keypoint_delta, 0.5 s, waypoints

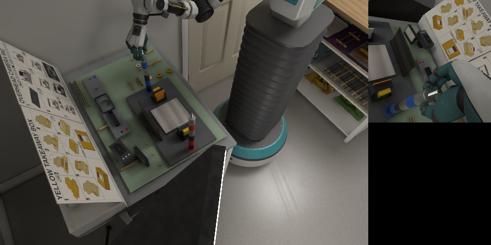R -190 878 890, 0 100 0, -31 0 -95, 18, tips 14 31 124, 24 64 125, 6 63 124, -10 40 62, -21 40 56. Base. Camera 1948, -1 85 53, 100 1 0

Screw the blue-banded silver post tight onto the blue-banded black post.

R500500499509499466491499534t502511497i499495498m500496499r500501495l500501497 B500500500
